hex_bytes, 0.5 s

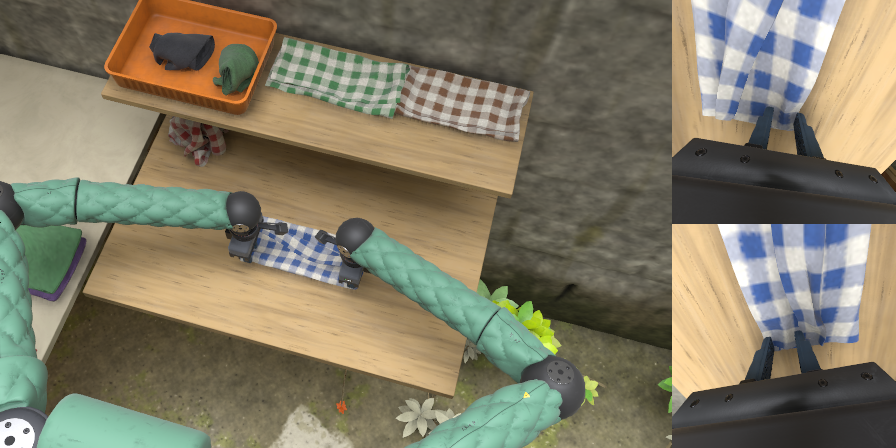R 52 1688 743, 0 100 1, 27 -1 96, 30. L -198 1690 809, 0 100 2, -27 2 -96, 30. Base. Camera 1705, 0 89 46, 100 -1 0

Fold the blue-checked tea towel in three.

7FC81E7F4802804804E838027DE7F480C7FB800E7B800800800
